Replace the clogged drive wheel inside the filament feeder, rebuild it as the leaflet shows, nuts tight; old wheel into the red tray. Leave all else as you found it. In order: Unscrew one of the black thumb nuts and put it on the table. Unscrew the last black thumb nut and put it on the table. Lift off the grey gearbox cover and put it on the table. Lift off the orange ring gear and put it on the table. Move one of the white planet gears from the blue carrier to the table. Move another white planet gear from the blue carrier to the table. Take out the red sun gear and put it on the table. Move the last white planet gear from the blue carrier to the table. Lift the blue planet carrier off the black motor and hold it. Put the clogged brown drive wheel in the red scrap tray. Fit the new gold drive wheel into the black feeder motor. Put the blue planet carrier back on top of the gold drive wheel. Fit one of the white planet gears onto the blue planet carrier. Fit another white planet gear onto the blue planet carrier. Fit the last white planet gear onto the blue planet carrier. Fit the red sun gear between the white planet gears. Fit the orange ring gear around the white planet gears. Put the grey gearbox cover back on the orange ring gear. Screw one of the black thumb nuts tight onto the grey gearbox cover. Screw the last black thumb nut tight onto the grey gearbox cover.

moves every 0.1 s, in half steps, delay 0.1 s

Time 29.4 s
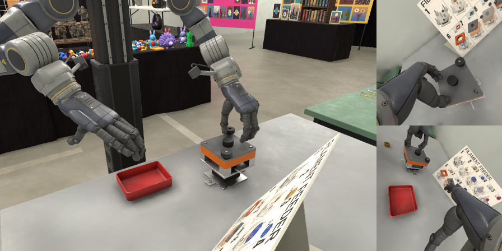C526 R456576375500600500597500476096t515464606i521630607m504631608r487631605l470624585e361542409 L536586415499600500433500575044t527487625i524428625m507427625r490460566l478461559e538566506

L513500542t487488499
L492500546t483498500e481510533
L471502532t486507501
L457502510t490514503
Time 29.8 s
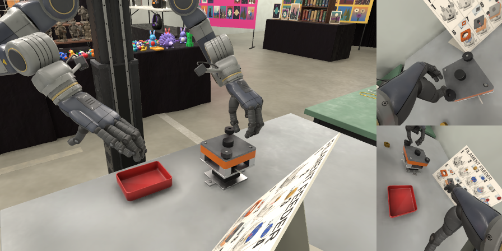C526 R457576375500600500597500476096t515464606i521630607m504631608r487631605l470624585e361542409 L538586422500600499433501574020t515463621i524428625m507427625r490460566l478461559e534569512

L462502499t496516503
Lt503516503
L487502502t507511502
L490504510t507505501
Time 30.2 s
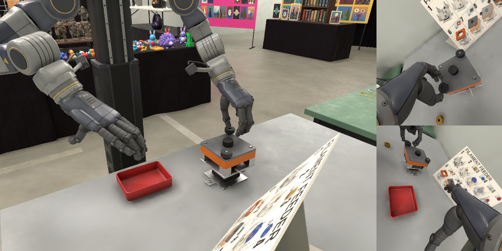C526 R456576375500600500597500476096t515464606i521630607m504631608r487631605l470624585e361542409 L532586422500600499433500575038t508481624i524428625m507427625r490460566l478461559e532569511

L494502510t505498500
L499500506t504495500
hold
hold
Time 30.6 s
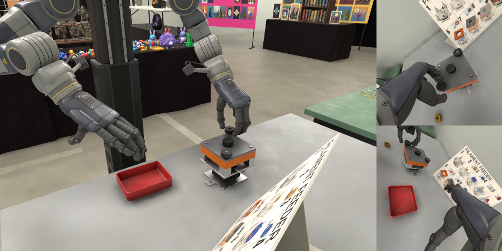C526 R456576375500600500597500476096t515464606i521630607m504631608r487631605l470624585e361542409 L531587423500600499433500575038t514480625i524428625m507427625r490460566l478461559e531570512

hold
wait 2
L500498504
hold
L501500503
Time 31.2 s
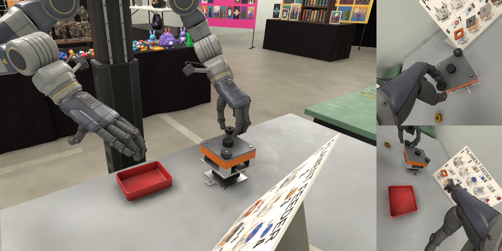C526 R456576375500600500597500476096t515464606i521630607m504631608r487631605l470624585e361542409 L531586424500600500433500575036t515479625i524428625m507427625r490460566l478461559e531570512

hold
hold
L504496498
L508494491
L503496479
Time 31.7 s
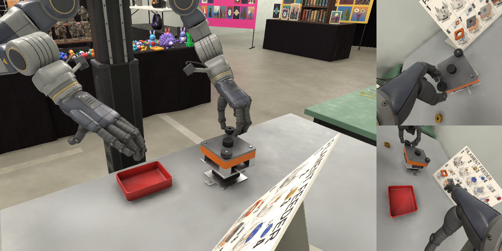C526 R456576375500600500597500476096t515464606i521630607m504631608r487631605l470624585e361542409 L532586422500600500433500575037t515480625i524428625m507427625r490460566l478461559e532569511

L496498466
L507498463
L525500468t502493499
L537500487t498492499
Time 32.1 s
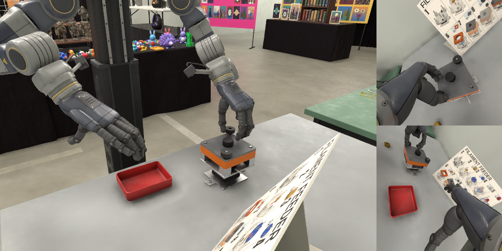C526 R456576375500600500597500476096t515464606i521630607m504631608r487631605l470624585e361542409 L533586415500600500434500575040t519482625i524428625m507427625r490460566l478461559e536567504

L543500506t496493498e514492512
L533500528t494498499
L517498539
L493498540t498504501
